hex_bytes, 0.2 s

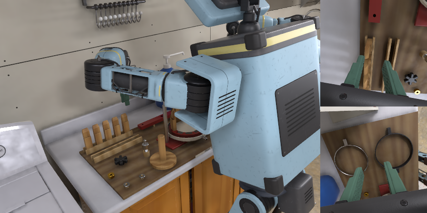R 355 420 1377, 0 100 -1, 63 0 -77, 38. L -201 478 1132, 0 100 1, 50 1 -87, 34. Base. Camera 679, -3 42 91, 100 8 0

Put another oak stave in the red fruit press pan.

800800800800800800A6978977F9207EA7EF682B10800800800
